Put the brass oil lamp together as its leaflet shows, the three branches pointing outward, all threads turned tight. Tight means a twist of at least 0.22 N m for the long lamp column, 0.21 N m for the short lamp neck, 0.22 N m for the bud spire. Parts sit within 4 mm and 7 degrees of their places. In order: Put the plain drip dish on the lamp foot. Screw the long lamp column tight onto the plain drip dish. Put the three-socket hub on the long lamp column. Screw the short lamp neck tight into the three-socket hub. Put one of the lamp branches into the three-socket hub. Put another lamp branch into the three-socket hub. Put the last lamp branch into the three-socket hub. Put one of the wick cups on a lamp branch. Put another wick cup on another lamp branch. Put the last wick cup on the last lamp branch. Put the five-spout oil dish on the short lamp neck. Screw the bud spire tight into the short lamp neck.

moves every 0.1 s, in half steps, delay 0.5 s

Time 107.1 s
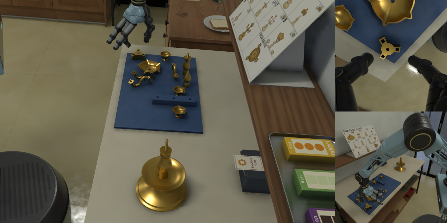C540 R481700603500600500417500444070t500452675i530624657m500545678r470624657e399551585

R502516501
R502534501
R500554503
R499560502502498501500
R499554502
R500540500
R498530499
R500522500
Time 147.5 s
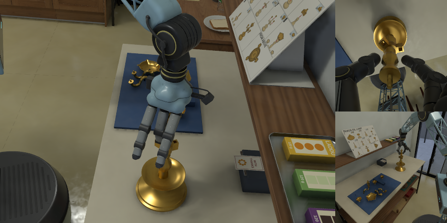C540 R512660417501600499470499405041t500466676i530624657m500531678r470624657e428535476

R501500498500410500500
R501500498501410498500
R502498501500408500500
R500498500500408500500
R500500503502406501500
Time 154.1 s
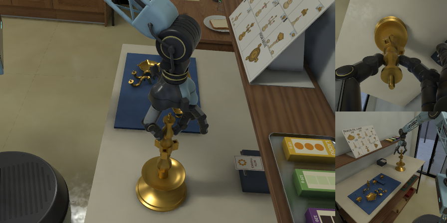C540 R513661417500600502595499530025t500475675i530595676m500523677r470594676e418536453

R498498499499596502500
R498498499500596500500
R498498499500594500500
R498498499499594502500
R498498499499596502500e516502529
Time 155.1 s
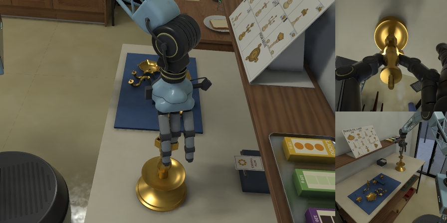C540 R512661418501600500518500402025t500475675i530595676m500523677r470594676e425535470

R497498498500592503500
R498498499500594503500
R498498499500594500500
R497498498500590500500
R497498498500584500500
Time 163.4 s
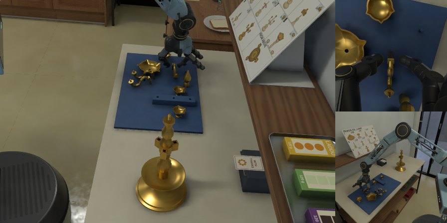C540 R524712580496595530599500512028t500473675i530623658m500525678r470623659e455568515

Rt500504500m500495500
Rt500504500m500495500
Rt500501500m500499500
Rt500510496i500499500m500483492r500501499
Rt500521490i500496503m500467481r500497502
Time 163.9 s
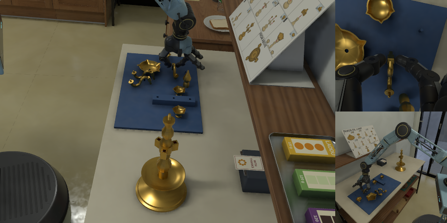C540 R524712580496595530599500512016t500479675i530623658m500518678r470622659e455568515

Rt500529484i500493506m500456471r500493505
Rt500528485i500493505m500458473r500492506
Ri500494504m500457473r500494504
Ri500495504r500498502
Ri500492505
R500496500i500492505r500502499
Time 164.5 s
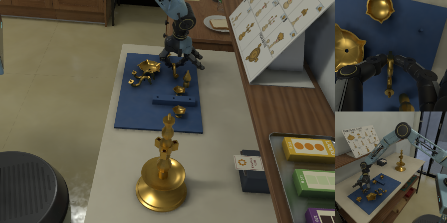C540 R524713580496595530599500512008t500482675i530619662m500513677r470620661e455568515

R500486500i500495503
R498472499i500496502
R498454496i500496502
R498442489
R494438458497502500500i500496502
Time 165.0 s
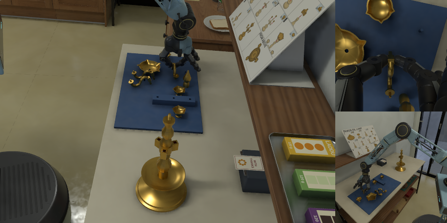C540 R524713580496595530599500512007t500483674i530608670m500513677r470608670e455568515

R488438425494504501500
R483440401494504501500
R481442397494506501500i500497501r500501499
R481442394493506502500
R481440394493506502500
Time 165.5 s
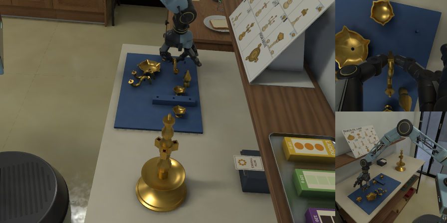C540 R523704579497595530599500512007t500483674i530601674m500513677r470607671e451562513

R482442393494506501500i500498501e455450450
R484442394494504501500e454454451
R482442393493504502500e452456460
R482442395493506502500e450456466
R482440395493506502500e449458468
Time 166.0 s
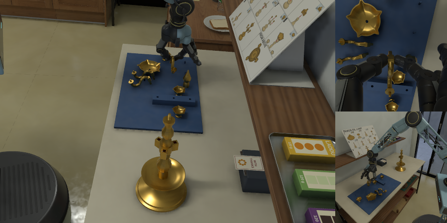C540 R519688555498597526600500508007t500483674i530597676m500513677r470605672e441545502

R482442393493506500500
R482442393493506500500
R482442395494506501500
R482442395493506502500
R484442394493506502500
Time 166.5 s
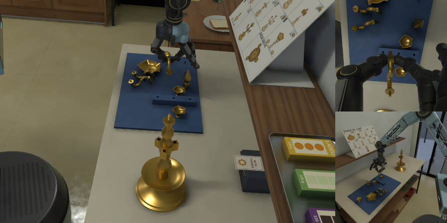C540 R513671524500598521600500502007t500483674i530595676m500513677r470603673e425530488

R482440395493504500500
R482442395493504500500
R482448393494506501500
R482454390494506501500
R481460387493506500500
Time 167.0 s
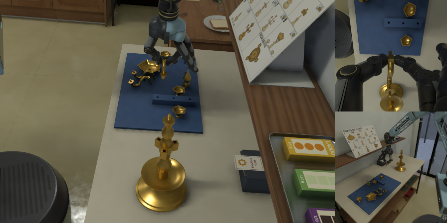C540 R508656496501599515600500496007t500483674i530595677m500513677r470603673e411521481

R480466386493506500500
R481474384493508500500
R480482381493508500500e485502467
R479490383493506500500
R479494380494506498500
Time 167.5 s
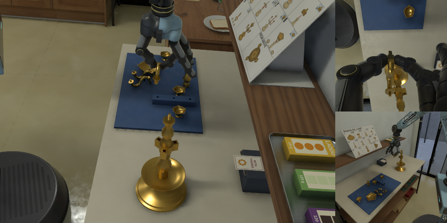C540 R504643470502599511600499492007t500483674i530595677m500513677r470603673e403517477

R482498383494506498500
R487502386493506500500
R508514404493506500500
R533526428494506498500
R557536460
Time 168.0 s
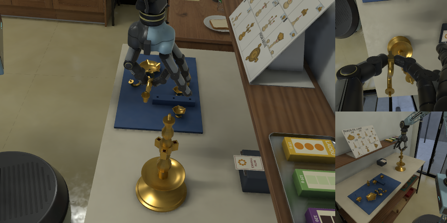C540 R498637435503600505599497485007t500483674i530595677m500513677r470603673e398517468

R567538487
R558532503
R539522504
R519508501
R506502502
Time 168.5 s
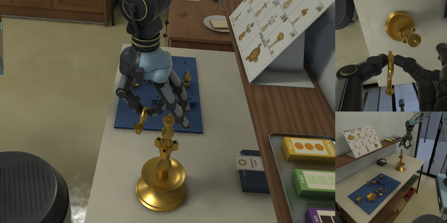C540 R500640410505600500598495480007t500483674i530595677m500513677r470603673e405524458

hold
hold
hold
hold
R501510508493498500500
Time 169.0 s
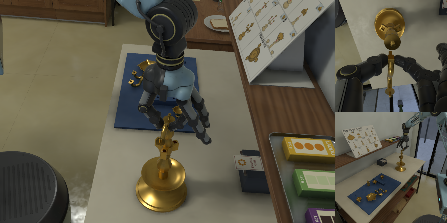C540 R510647409504600500598496480007t500483674i530595677m500513677r470603673e413530456

R501522516487498501500
R499536514489498502500
R500544507494500501500
R498550499
R500546500
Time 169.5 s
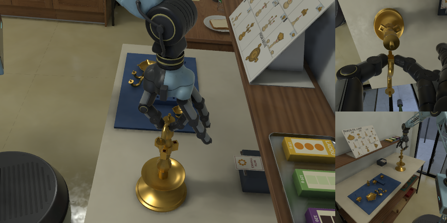C540 R511647409505600499598495480007t500483674i530595677m500513677r470603673e413530457

R500534503
R499522502
R500514500
R499510502
R500506500
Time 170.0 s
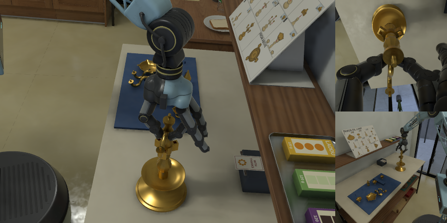C540 R511659411504600493598494481007t500483674i530595677m500513677r470603673e417532459

hold
hold
hold
R499510502
R499522502
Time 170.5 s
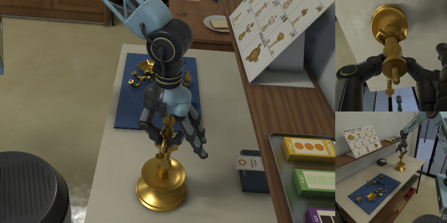C540 R511663411504600493598494481007t500483674i530595677m500513677r470603673e418534458

R500524500
R499516502
R499508502
hold
hold
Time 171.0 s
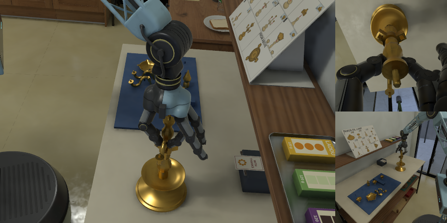C540 R511665411505600493598494481007t500483674i530595677m500513677r470603673e419535458

hold
Rt500520491m500466481r500503498
Rt500507497m500487495r500501499
Rt500499500m500500501r500501500
Rm500501500
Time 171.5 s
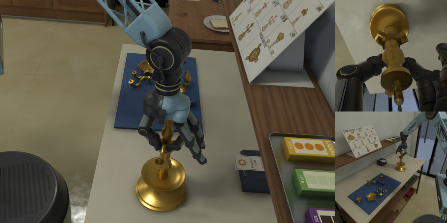C540 R511668411505600493598494481007t500483674i530595677m500513677r470603673e420536458

Rt500499500
R499496502m500500499
R499484502t500497500i500504498m500502499r500502499
R499472502t500491500i500512493m500508499r500509494
R499460502t500490501i500517491m500511500r500513491
R498454503i500516490m500508501r500508494e480482503
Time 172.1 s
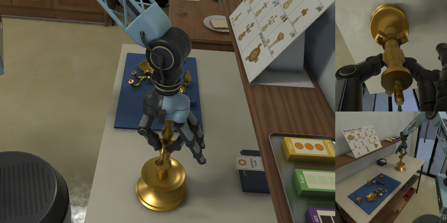C540 R511668411504600493598494481012t500481674i530595677m500516678r470603673e420536458

R499440502t500497501i500516489r500512490
R498424499i500513490r500510492
R502406501i500510492r500509492
R499394504i500506495r500506495
R498400516500504500500
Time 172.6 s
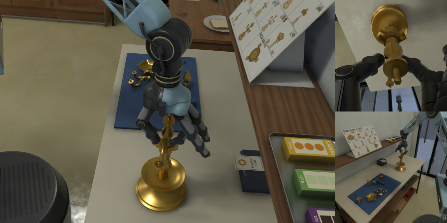C540 R511660412505600493598494481029t500473675i530610668m500525678r470613667e417532459

R495418531501506498500
R491454556504510498500
R486488574505516496500
R484520590505520496500
R481540600506520495500
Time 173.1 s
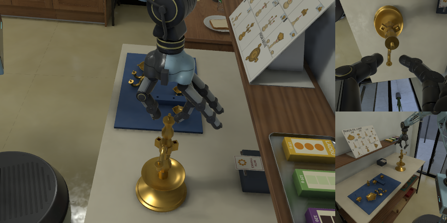C540 R510638412505600493598494481031t500472676i530624658m500526678r470624657e411526462

R480552605506520495500
R479554603506522495500
R480554605506522495500e486488529
R480554605508522493500
R479554603508522493500
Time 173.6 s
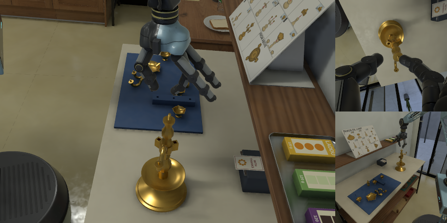C540 R507634434508600496593491466031t500472676i530625657m500526678r470625657e402518474

R480552605509520494500
R481554607508520496500
R482554603508520496500
R480554605508522496500
R479554603509522494500
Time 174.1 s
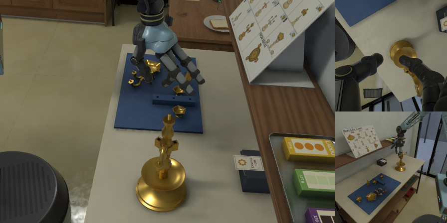C540 R503647459513599499585488448031t500472676i530625657m500526678r470625657e400515481

R480554605509520494500
R480552605509520494500
R480552605508520496500
R482554603508520496500
R480556605511522495500
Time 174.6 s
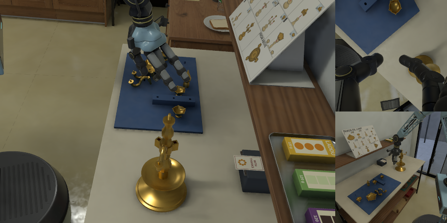C540 R498662487517598502572489432031t500472676i530625657m500526678r470625657e401514491

R480554605511522495500
R480552602510520497500
R481552600510518497500
R481548590508518496500
R484538575508516496500
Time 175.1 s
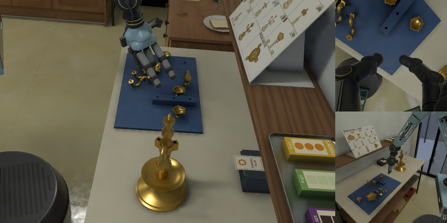C540 R493678518523597507555493417031t500472676i530625657m500526678r470625657e408518506

R489526556507510498500
R494518535504506498500
R497510518
hold
hold
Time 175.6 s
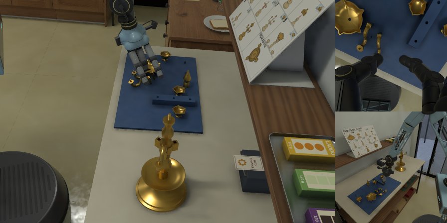C540 R488690541526596509541498409031t500472676i530625657m500526678r470625657e414523519

hold
R503514502t500501500m500498500
R506532505t500502500m500496499
R511550505500502500500t500510497i500496503m500484495r500497503
R512556507t500502500i500500499m500499500r500499500
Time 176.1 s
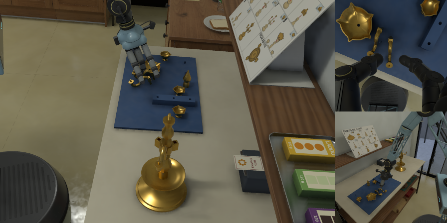C540 R487694548528595511537500407031t500472676i530625657m500526678r470625657e416526525

R512550507t500506498i500498502m500491497r500498501
R512538504t500497502i500503498m500507503r500502498
R508528503m500505502
R503522502
R503512502
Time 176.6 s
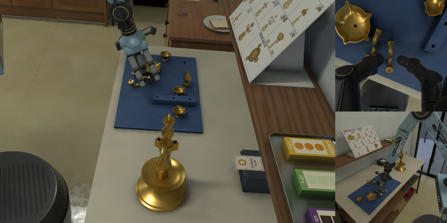C540 R489703549528596510536500407016t500477674i530622659m500517676r470623659e423532527

Rt500499500
hold
hold
Rt500504500m500496500
Rt500505500m500495500
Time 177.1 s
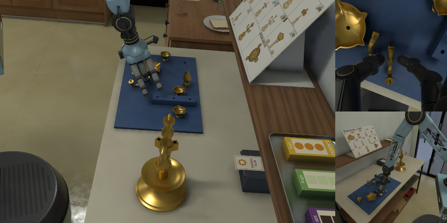C540 R491710550528595510536500407025t500475676i530624657m500523678r470625656e429538528

Rt500505500m500495500
Rt500505500m500494500
Rt500505500m500495500
Rt500505500m500494500
Rt500505500m500494500
Rt500501499m500498499
Rt500512495i500498502m500482491r500496504
